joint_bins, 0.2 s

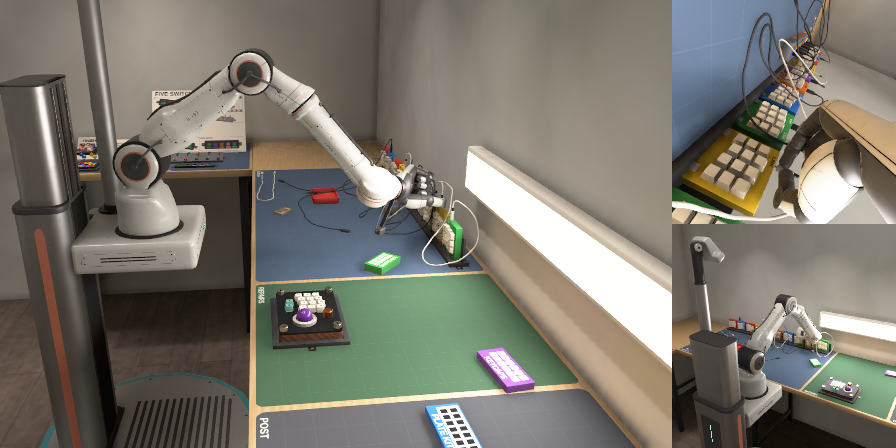R joints 6 46 93 -50 -61 -26, 865 85 119, 96 7 -29, -8 100 -4, 0, tips 20 55 154, 26 77 158, 9 64 89, -14 62 79, -32 60 72. Torso joints 499. Base. Camera 362 -1499 659, 11 93 -35, 99 -12 1

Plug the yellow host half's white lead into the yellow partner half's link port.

130 132 127 134 118 132 0 128 128 128 128 128 128 128 128 128 128 128 128 128 128 128 128 128 128 128
